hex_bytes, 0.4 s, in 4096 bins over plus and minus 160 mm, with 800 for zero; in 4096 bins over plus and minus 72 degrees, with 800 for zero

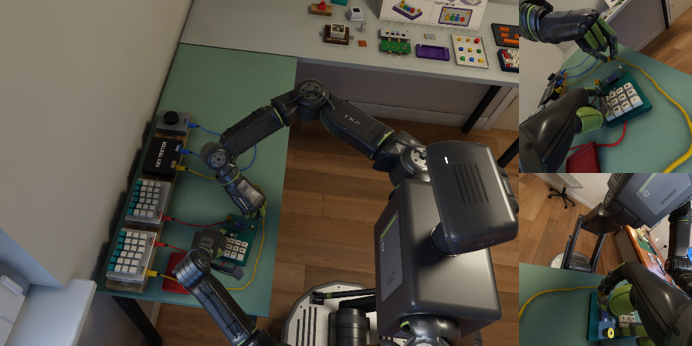R 29 1073 570, 6 100 -4, 81 -7 -58, 8, tips 15 33 124, 24 56 125, 6 57 126, -10 42 59, -21 41 53. L -75 1127 464, 2 99 10, -18 10 -98, 0, tips 33 -78 94, 29 -110 122, 6 -40 64, -10 -38 59, -22 -38 55. Base. Camera 1140, 4 84 55, 100 -4 0

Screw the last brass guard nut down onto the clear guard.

75D8B583E803828532FFF7FE8237F57FE7EA7FA8017F77F88017F58197FD7FE80D8028077FF804800800FFF80080080080B7F07F8800800800800800800800800800800800800
